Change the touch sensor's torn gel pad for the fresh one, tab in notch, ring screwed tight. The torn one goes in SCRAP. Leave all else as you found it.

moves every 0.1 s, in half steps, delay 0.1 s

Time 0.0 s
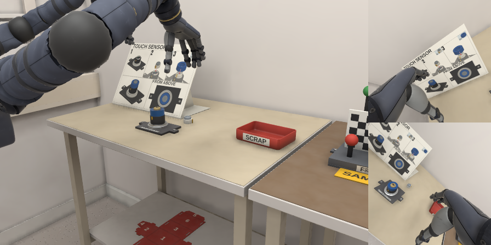C518 R495530474500600500553500585096t515488623i521606624m504606625r487607622l472604602e459507381 L438519566500600500447500415096t515512623i521394624m504394625r487393622l472396602e352504552

hold
B501500495
B503500483
B506500467
R501500496 L503500497 B508500452
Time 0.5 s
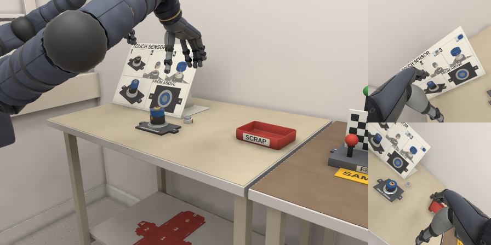C518 R498530465500600500559500581096t515488623i521606624m504606625r487607622l472604602e457507377 L447519561500600500441500419096t515512623i521394624m504394625r487393622l472396602e357504553

B510499441
R501500496 L503500497 B511499434
L501498498 B512499432
B511499435
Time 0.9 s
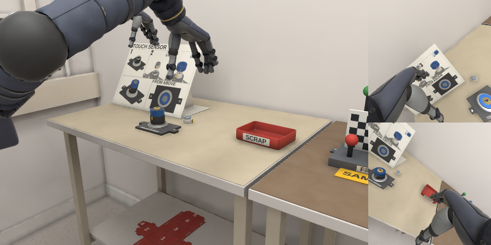C518 R501530437500600500574500568096t515488623i521606624m504606625r487607622l472604602e444507359 L471519541500600500426500432096t515512623i521394624m504394625r487393622l472396602e381504551

B510499442
B508500453
L497500501 B506500466
L497500503 B503500482
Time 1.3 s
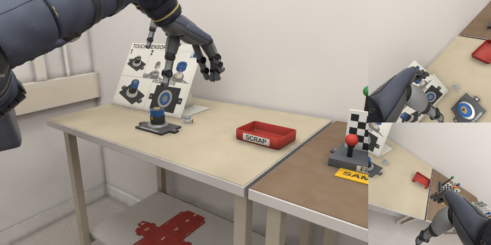C518 R501530420500600500581500558096t515488623i521606624m504606625r487607622l472604602e432508348 L483519527500600500419500442096t515512623i521394624m504394625r487393622l472396602e398504547

R499500504
R498500506 L496500505
R499498504
hold
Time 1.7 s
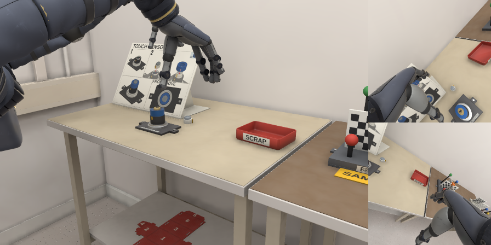C518 R500530419500600500582500558096t515488623i521606624m504606625r487607622l472604602e431507348 L483519526500600500418500442096t515512623i521394624m504394625r487393622l472396602e399505548

hold
hold
hold
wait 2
Ri501500500r500489501l500498501
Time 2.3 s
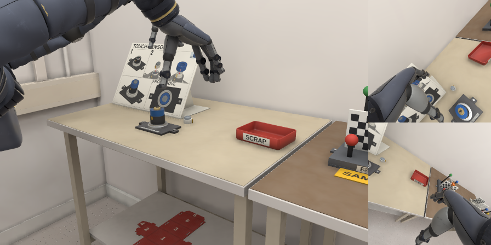C518 R501530419500600500582500558096t515488623i521606624m504606625r487607622l472604602e431507348 L483519526500600500418500442096t515512623i521394624m504394625r487393622l472396602e399505548

Ri502500500m501500500r500458494l502476507
Ri502500500m502500500r502437467l506446496
Rm502500500r503452448l507440467
Rl505464455
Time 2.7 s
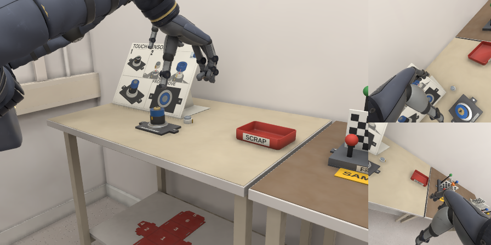C518 R501530419500600500582500558096t515488623i523605624m506606625r489542588l477547595e431507348 L483519526500600500418500442096t515512623i521394624m504394625r487393622l472396602e399505548

Rl501491467
Rl500501486
Rr500500498l500501496
Rr500500496l500501497e511518500
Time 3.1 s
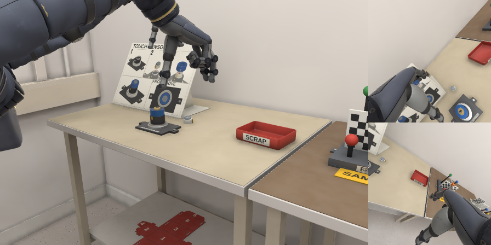C518 R501530419500600500582500558096t515488623i523606624m506606625r490540570l479538562e431507348 L483519526500600500418500442096t515512623i521394624m504394625r487393622l472396602e399505548

Re528546500
Re540564503
Re544568509
Re544562515
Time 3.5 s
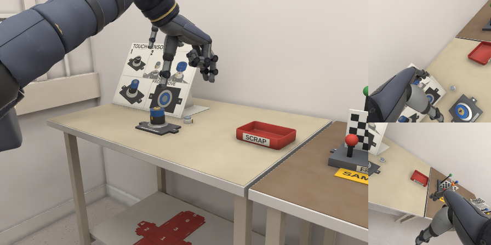C518 R501530419500600500582500558096t515488623i523606624m506606625r490540567l478539560e439520349 L483519526500600500418500442096t515512623i521394624m504394625r487393622l472396602e399505548

Re537556515
Re529540514
Re517524511
hold
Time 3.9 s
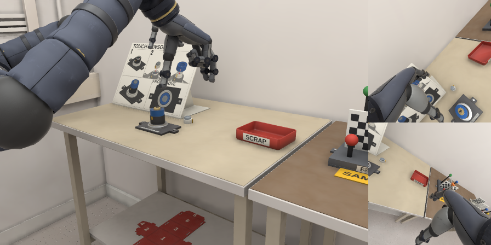C518 R501530419500600500582500557096t515488623i523606624m506606625r490540567l478539560e445528352 L483519526500600500418500442096t515512623i521394624m504394625r487393622l472396602e399505548

Re505506504
hold
hold
Re504502501
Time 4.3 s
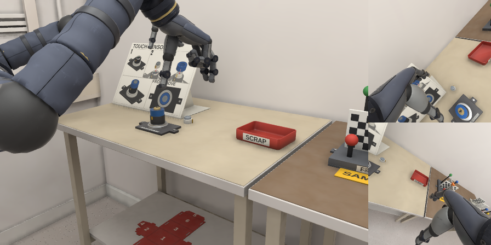C518 R501530419500600500582500557096t515488623i523606624m506606625r490540567l478539560e445529352 L483519526500600500418500442096t515512623i521394624m504394625r487393622l472396602e399505548

hold
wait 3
Re502502501
hold
hold
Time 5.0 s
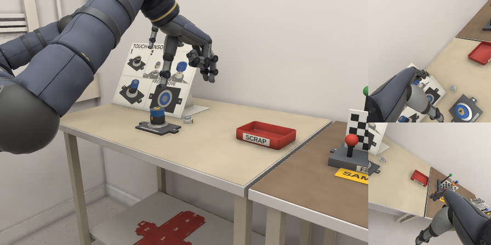C518 R501530419500600500582500558096t515488623i523606624m506606625r490540567l478539560e446530352 L483519526500600500418500442096t515512623i521394624m504394625r487393622l472396602e399505547

hold
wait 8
R494506521500502500500t500503501i500494501m500497500e507500505 L480506507
R487514544500506500500t500511501i500485501m500488500 L459512516
R481520570500516500500t500512501i500486500m500488500e558540550 L438518527e455500566
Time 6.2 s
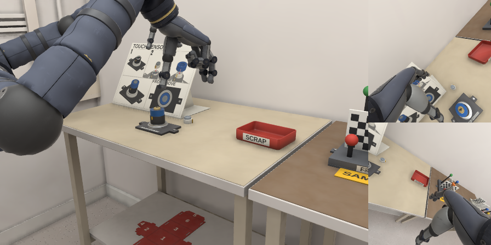C518 R499532424500600500583500556092t515492624i523597626m506601625r490540567l478539560e449533355 L479520527500600500418500442096t515512623i521394624m504394625r487393622l472396602e396506553

R478524588500524500500t500512500i501489500m500488500e512444513 L422524534e430486574
R473524597498530499500t500511500m500489500e501396509 L411524536e427492577
R464534613500542500500t500504500i500496500m500497500e509376525 L404524531e431510572
R459550638502556501500t500514500i499491500m500494499r500500498l501500498 L406526532e433520566
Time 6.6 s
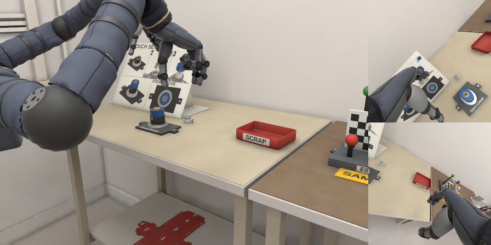C518 R496535439499600500588500548065t515506624i524585625m506588625r490540566l478539560e455530361 L458526535501600500418501442096t515512623i521394624m504394625r487393622l472396602e381505569

R457558655500566500500t500503500i500499500m500498500r500501499l501500500 L409528535e431522561
R454560662497574497500t500511500i500496500m500493500r500501498l500500499 L407528539
R452558655496576494500t500496500i500504500m500500501r500500501l500500501e546336645 L406528538
R459550638497570492500i500503500m500501500e538360661 L412524534
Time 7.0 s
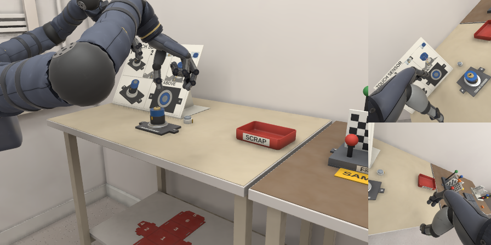C518 R488544467499600500599501513056t515513625i523583626m506584626r490540566l479539559e464509379 L438532543501600500418501442096t515512623i521394624m504394625r487393622l472396602e365511582

R467538616498554495500e529412655 L421522531
R473534601500538500500e522456642 L435518524
R475532596502534501500e513474636 L450514517
R475530596502534501500e504486637 L463512511
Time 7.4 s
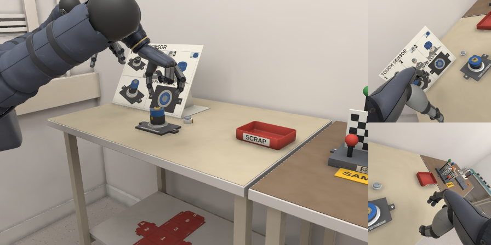C518 R482551487500600500599500485061t515509625i524585625m506585625r490540566l479539560e469496411 L426536548500600500418500442096t515512623i521394624m504394625r487393622l472396602e351515588

R474528599500534500500e497496634 L472508511
R475528591500530500500e489504622 L484504507
R478526579500524500500
R483522566503516499500
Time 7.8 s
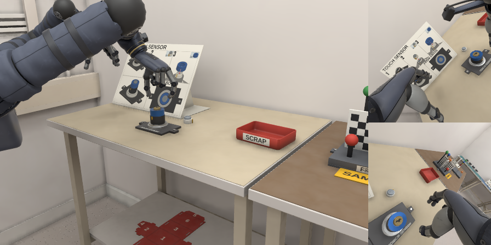C518 R477557507500600499593500464061t515509625i524585625m506585625r490540566l479539560e467496438 L422537549500600500418500442096t515512623i521394624m504394625r487393622l472396602e348516589

R484516556503510499500
R488512542
R490508531
R496504516
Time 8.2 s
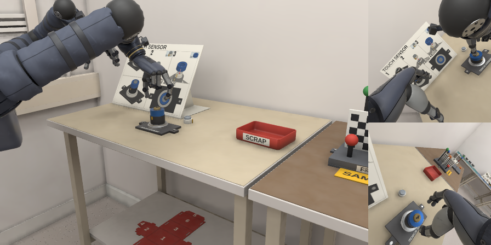C518 R474560517500600500591500459061t515509625i524585625m506585625r490540566l479539560e464499449 L422537549500600500418500442096t515512623i521394624m504394625r487393622l472396602e348516589

hold
hold
hold
hold
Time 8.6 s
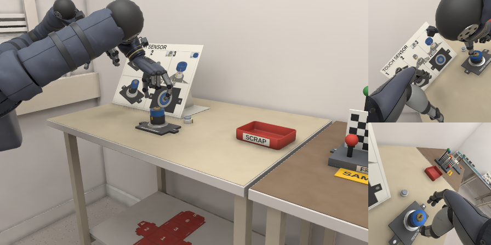C518 R474560517500600500591500459061t515509625i524585625m506585625r490540566l479539560e464499449 L422537549500600500418500442096t515512623i521394624m504394625r487393622l472396602e348516589

R499520502
R499540502t500503500i500496500m500496500
R497550501t500506500i500497500m500497500r500500499e505518510 L500500500
R497548501t500503500m500497500r499500500e503516510
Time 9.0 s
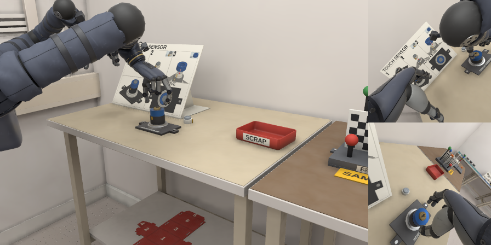C518 R474567518500600500591500459056t515512625i524583625m506582625r490540566l479539560e465502451 L422537549500600500418500442096t515512623i521394624m504394625r487393622l472396602e348516589

R497540501t500506500i500497500m500497500r500500499
R500530500t500499500i500499500m500499500r500501500
R500516500
Rm500501500
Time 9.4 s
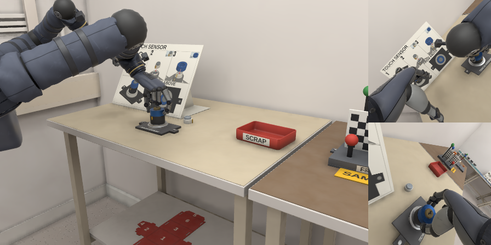C518 R474574518500600500591500460053t515513625i524581625m506581625r490541566l479539560e465505452 L422537549500600500418500442096t515512623i521394624m504394625r487393622l472396602e348516589

hold
Rt500504500i500496500m500496500
Rt500507500i500492500m500492500r500499500
Rt500508499i500496499m500497499r500500499l500500499
Rt501517497i499492499m500493498r500500497l500500497
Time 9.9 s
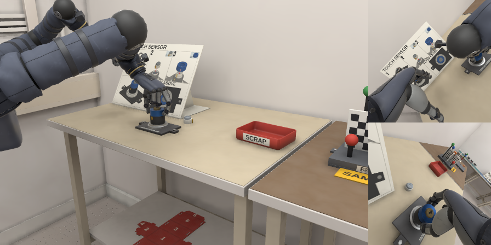C518 R474574518500600500591500460045t515516625i524577626m506576625r490540566l479539560e465505452 L422537549500600500418500442096t515512623i521394624m504394625r487393622l472396602e348516589

Rt502527494i499488498m500489497
Rt502528493i499487498m500488497r500500497l501501497
Rt502529492i499485497m500486496r500500497
Ri498485497r500500497l501501498
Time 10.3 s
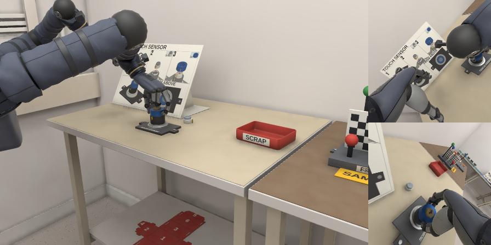C518 R473574518500600500591500460042t515519624i524576625m506576625r490540562l479540556e465505452 L422537549500600500418500442096t515512623i521394624m504394625r487393622l472396602e348516589

Rm500486496r500500497l500500498
Rl500500498
Rr500501497l500500498
hold
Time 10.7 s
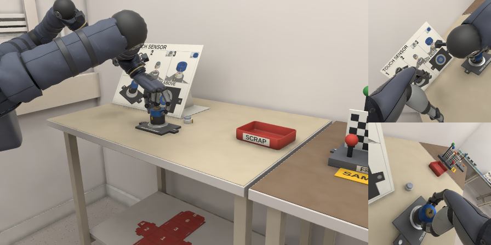C518 R473574518500600500591500460042t515519624i524576625m506575625r490541558l479540553e465505452 L422537549500600500418500442096t515512623i521394624m504394625r487393622l472396602e348516589

R503498499500494500500l500501498
R503498499500486500500t502528492r499501499
R500498500500470500500
R500498500500452500500
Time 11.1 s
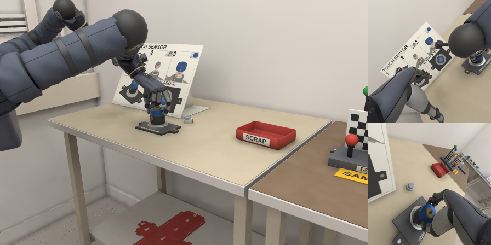C518 R473574518500600500596500471042t515519624i524575625m506575625r490542557l478541551e467505450 L422537549500600500418500442096t515512623i521394624m504394625r487393622l472396602e348516589

R502498501500424500500t502528493m500487497r500501499e520490439
R500498500500402500500
R501498498500394500500e527506403
R500500500502392501500t502527493i499487497m500488496
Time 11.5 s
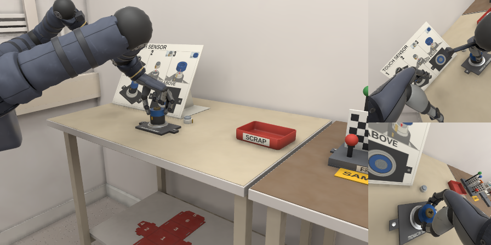C518 R474574518500600499593500536042t515518624i524575625m506575625r490543556l478541551e472505434 L422537549500600500418500442096t515512623i521394624m504394625r487393622l472396602e348516589

R500500500502396501500m500488497e520522411
R498500499502402501500t502526494i498488498m500489497e510514431
R500498500502412501500
R500498500502422501500
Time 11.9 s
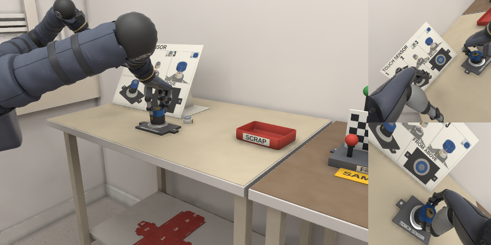C518 R474574518500600499545500589042t516519624i524576625m505575625r490543556l478541551e475508418 L422537549500600500418500442096t515512623i521394624m504394625r487393622l472396602e348516589

R500500500502426501500
R500500500500426500500
R500498500500428500500e513564499
R497498501500428500500e515586512
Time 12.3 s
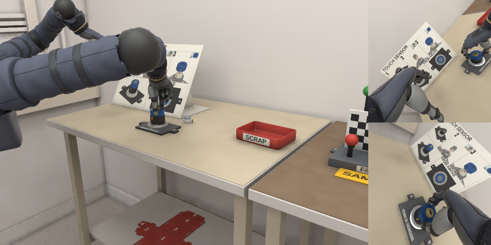C518 R474574518500600500492500600042t516519625i523576625m505575625r490543556l478541551e477519415 L422537549500600500418500442096t515512623i521394624m504394625r487393622l472396602e348516589

R500500500500418500500e510590534
R500500500500404500500t500526493i499486497
R498500499500396500500
R498500499500392500500
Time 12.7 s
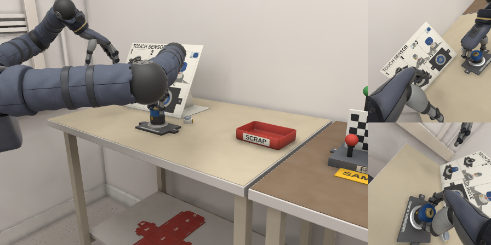C518 R474574518500600500431500572042t515519624i524576625m505575625r490543556l478541551e478533427 L422537549500600500418500442096t515512623i521394624m504394625r487393622l472396602e348516589

R498500499500406500500m501487496
R500498500500428500500t502525494i498487498m501488497e484488573
R498498499500452500500t501512498i499494499m500494499
R499500497499474497500t501500500i500501500m499500500
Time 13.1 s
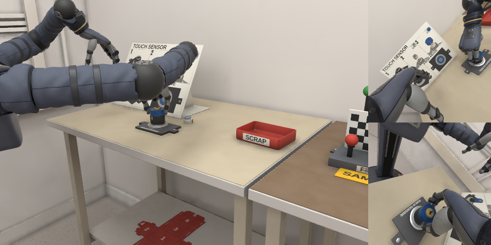C518 R474574518499600501403499524042t515518624i524576625m506575625r490543556l478541551e475533442 L422537549500600500418500442096t515512623i521394624m504394625r487393622l472396602e348516589

R499500497499488497500t500499500i500502500m499502500
Rt500498500i500503500m500503500
Rt500498500i500504500m500504500
Rt500498500i500502500
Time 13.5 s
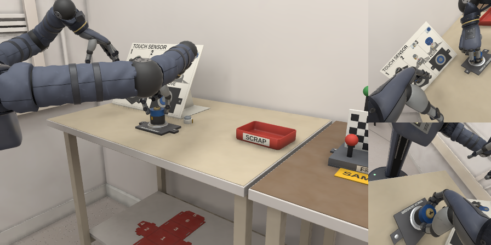C518 R473574518500600500402500519049t515515625i524579625m505579626r490543556l478541551e474533444 L422537549500600500418500442096t515512623i521394624m504394625r487393622l472396602e348516589

Rt500498500m500501500r500500501
R502498501500514500500m501499500r500498503l501498503
R502498501500536500500r500498506l500498505
R501500498500560500500t500501500r500499504e516498437 Le501500498
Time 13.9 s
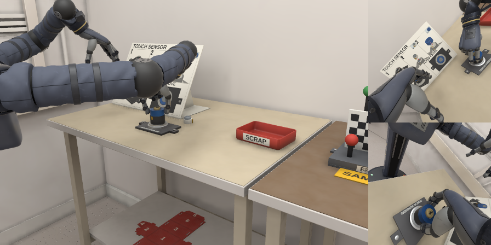C518 R474574518500600500405500531051t515513625i524580625m506579626r490541559l479540554e475533440 L422537549500600500418500442096t515512623i521394624m504394625r487393622l472396602e347516589

R501500498500580500500
R501500498500592500500r500500502l501500502
R498498499502598501500e508478413
R498498499502594501500r500500502
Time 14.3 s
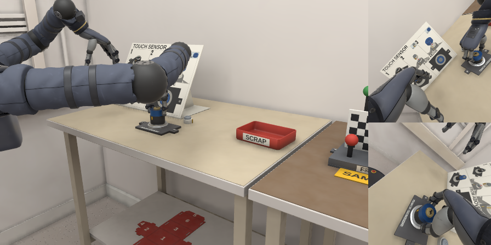C518 R474574518500600499452501588050t515514625i524580625m506579626r490541563l479539557e478531423 L422537549500600500418500442096t515512623i521394624m504394625r487393622l472396602e347516589

R498498499502588501500r500500502l500500502e498454445
R497500501500584500500r500500502
R498500499500580500500r500500502l500500502
R500500500502578501500e492454499
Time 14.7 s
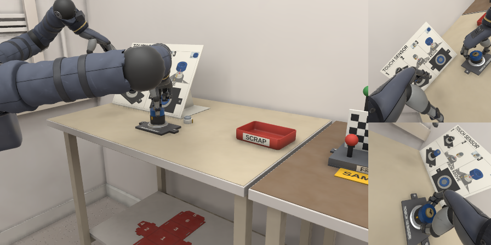C518 R474574518500600499504501600050t515514625i524580625m506579626r490541565l479539559e477521415 L422537549500600500418500442096t515512623i521394624m504394625r487393622l472396602e347516589

R500498500502578501500e490448509
R499498502500578500500
R499500502498580499500
R500500500498588499500
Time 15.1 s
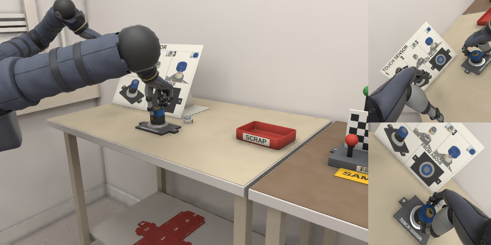C518 R474574518499600500559501581050t515514625i524580625m506579626r490541566l479539560e476512420 L422537549500600500418500442096t515512623i521394624m504394625r487393622l472396602e347516589

R500500500500596500500e487472572
R499500502500598500500
R499500502498598499500
R499500502498598499500e475494591
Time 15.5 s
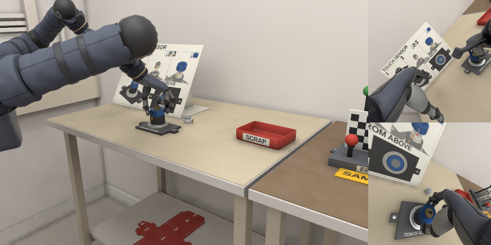C518 R474573518500600501598500521050t515514625i524580625m506579626r490541566l479539560e472508436 L422537549500600500418500442096t515512623i521394624m504394625r487393622l472396602e348516589

R498500499498590499500
R498500499497574501500
R498502499497554501500i500495500m500495500
R498500499499532502500
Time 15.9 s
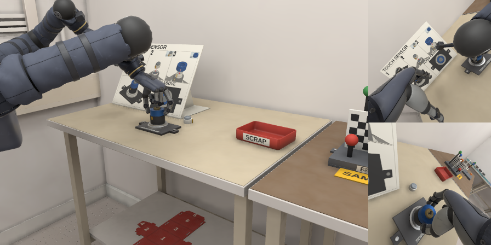C518 R474573518500600500594500466049t514514625i524578625m506578626r490541566l479539560e468509450 L422537549500600500418500442096t515512623i521394624m504394625r487393622l472396602e348516589

R498500499499514502500i500495500m500495500
R498500499500498500500i500498500m500499500e497492501
R498500499500484500500t501509499i499496500m500495499r500500499l500500499
R498500499500466500500t502520496i499491498m500491497r500500497l500500497
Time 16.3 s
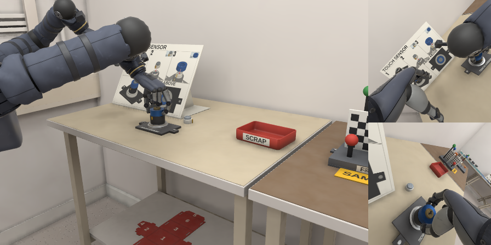C518 R474573518500600500594500465045t515516624i524575626m506575626r490541566l479539560e468509450 L422537549500600500418500442096t515512623i521394624m504394625r487393622l472396602e348516589

R500500500500442500500t502529493i498485497m500486495l501500497
R500500500500416500500r500500497
R500500500500400500500t502528493i498484496m500485495r500500497l501501498e525500413
R500500500500394500500l501501498
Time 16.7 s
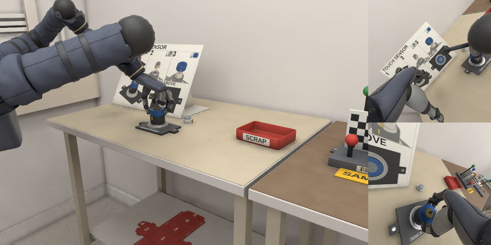C518 R474574518500600500597500523041t515518624i524575625m506574625r490541562l479540556e472508436 L422537549500600500418500442096t515512623i521394624m504394625r487393622l472396602e347516589

R500500500500392500500r500500497l500500498e520516405
R498500499502394501500l500500498
R498500499501400503500i499485497m500486496r500501497l500500498e508516430
R498500499502412501500
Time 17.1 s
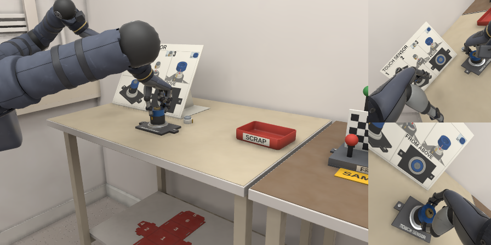C518 R474574518500600499552501585041t515518624i524575625m506574625r490541559l479540553e476512419 L422537549500600500418500442096t515512623i521394624m504394625r487393622l472396602e347516589

R498500499502420501500t501526494r500501498l500501498
R498500499499424502500
R498500499499426502500t502525494i498485497r499501499e510552497
R498500499502426501500t502524494i498486497m500486496r499501499l500501499e512578509
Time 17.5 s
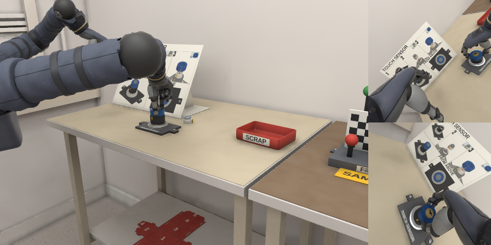C518 R474574518500600499497501600041t514518624i524574625m506574625r490542557l478541551e477520415 L422537549500600500418500442096t515512623i521394624m504394625r487393622l472396602e347516589

R499500497500420500500m500487496e509592525
R501500498500408500500t503524495r500501499
R501500498500398500500
R499500497500394500500
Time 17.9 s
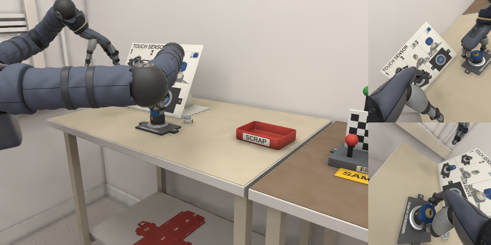C518 R474573518500600500435500576042t514518624i524575625m506574625r490543556l478542551e478534425 L422537549500600500418500442096t515512623i521394624m504394625r487393622l472396602e347515589

R499500497500400500500
R501500498500420500500e484490580
R501500498498446499500t501514498i499492499m500492498
R501500498498468499500t500502500i500499500m500499500
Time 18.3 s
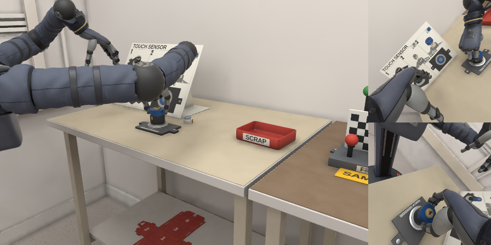C518 R473573518500600500403500526042t514517624i524575625m506574625r490543556l478542551e475534442 L422537549500600500418500442096t515512623i521394624m504394625r487393622l472396602e348516589

R501500496500484500500t500499500i500501500m500501500
R501500496500494500500t500498500i500503500m500503500
Rt500497500i500503500m500503500
Rt500497500i500503500m500503500
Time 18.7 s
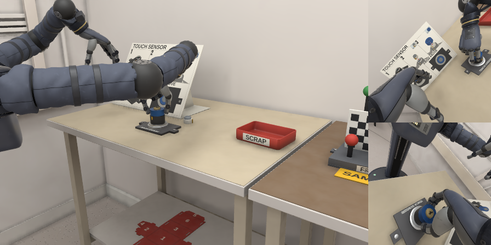C518 R474573518499600500402499519048t514515624i524578626m506578626r490543556l478542551e474534444 L422537549500600500418500442096t515512623i521394624m504394625r487393622l472396602e348516589

Ri500501500
R499500502500508500500
R500500500500528500500t501500500r500499502l500499501
R501500498501554498500t501501500r500498506l501498505
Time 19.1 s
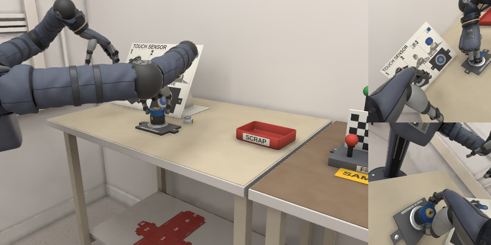C518 R474574518500600500404500528051t514513624i524579626m506579626r490543556l478542551e475534442 L422537549500600500418500442096t515512623i521394624m504394625r487393622l472396602e348516589

R501500498501576498500r500499505l500498504e519496419
R500500500500590500500r500497504l501499506
R498498499502596501500r500498504
R498498499502596501500l501500503e505480420
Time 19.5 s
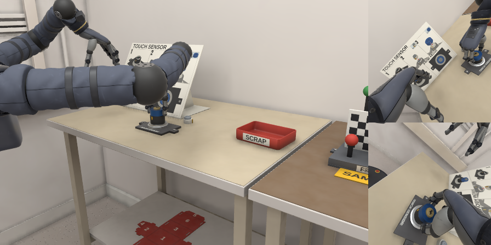C518 R474574518500600499439501580051t514514624i524579626m506579626r490539563l479539558e478533424 L422537549500600500418500442096t515512623i521394624m504394625r487393622l472396602e347516589

R500498500502590501500
R500498500502586501500r500501501l500500501
R498500499500582500500r500501501e496460477
R497500501500580500500r500501501
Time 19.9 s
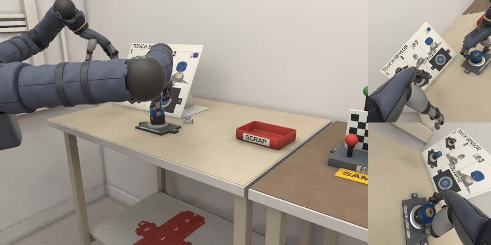C518 R474574518500600499500501600051t514514624i524579626m506580626r490540565l479539559e478526414 L422537549500600500418500442096t515512623i521394624m504394625r487393622l472396602e347516589

R497498501500582500500e498476506
R499498502500586500500r500500501
R500500500500590500500
R499500502500594500500
